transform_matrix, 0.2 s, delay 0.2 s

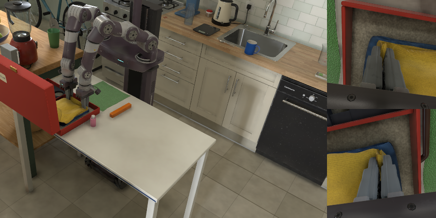R 445 -59 855, -1 0 -100, -100 0 1, 8. L 442 70 854, 0 0 -100, 100 0 0, 7. Base. Camera 1572 1293 2048, -70 -43 -58, -59 80 12
right matrix: 0.000 -1.000 -0.008 0.445 -1.000 -0.001 0.002 -0.059 -0.003 0.008 -1.000 0.855; gripper: 0.008
left matrix: 0.002 1.000 0.002 0.442 1.000 -0.002 -0.003 0.070 -0.003 0.002 -1.000 0.854; gripper: 0.007
base: 0.000 0.000 0.000

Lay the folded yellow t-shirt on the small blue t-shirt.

right matrix: 0.000 -1.000 -0.002 0.435 -1.000 0.000 -0.007 -0.060 0.007 0.002 -1.000 0.855; gripper: 0.029
left matrix: -0.007 1.000 0.009 0.432 1.000 0.007 -0.004 0.069 -0.004 0.009 -1.000 0.854; gripper: 0.031
